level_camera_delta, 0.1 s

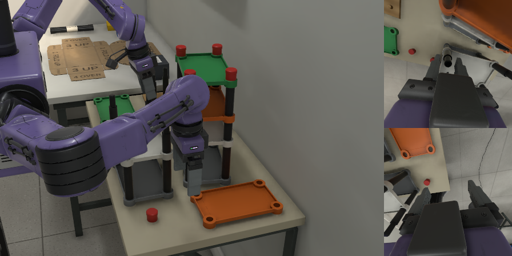R -6 608 860, 0 100 0, 32 0 -95, 94. L -126 574 1255, 19 98 8, 39 0 -92, 38. Base. Camera 821, 1 49 87, 100 -1 0

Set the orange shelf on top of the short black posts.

R531534520500500500497 L498466505499500500500 B500500500
